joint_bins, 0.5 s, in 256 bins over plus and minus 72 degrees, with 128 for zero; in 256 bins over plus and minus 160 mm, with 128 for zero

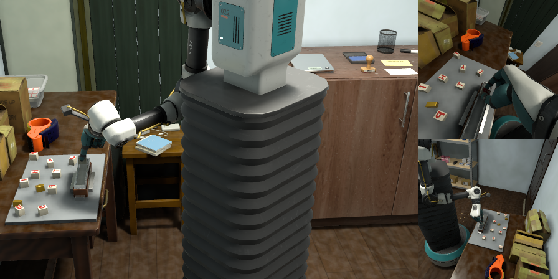R joints -11 10 101 -31 -99 134, 280 -413 843, 28 -21 -94, -63 -78 -1, 6, tips 15 32 124, 15 61 126, 7 45 64, -10 43 57, -22 41 52. Torso joints 449. Base. Camera 1103 974 1712, -62 -63 -46, -72 70 1

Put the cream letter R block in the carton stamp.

128 128 125 128 131 130 0 127 126 129 128 130 129 128 128 127 128 128 127 128 128 127 128 128 128 128
